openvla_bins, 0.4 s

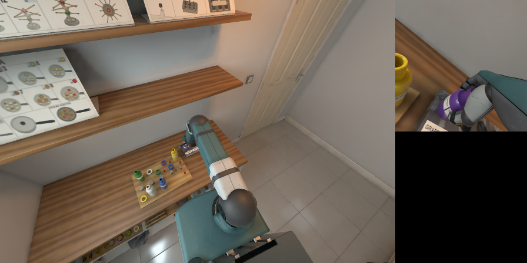R -104 114 1168, 0 65 76, -34 -72 61, 43, tips 14 16 124, 21 74 125, 4 74 125. Base. Camera 1059, 0 -65 -76

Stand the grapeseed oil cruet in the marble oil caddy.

128 128 128 128 128 128 162 128 108 130 129 144 130 128 141 130 128 128 128
